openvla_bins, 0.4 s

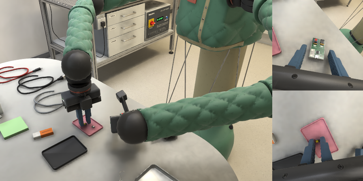R -170 100 844, -1 83 56, 85 -29 45, 14. L -33 99 855, -13 3 99, 99 -9 13, 52. Camera 577, 1 -83 -56

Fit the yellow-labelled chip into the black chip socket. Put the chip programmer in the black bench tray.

128 130 129 128 128 128 0 128 129 130 129 128 128 28
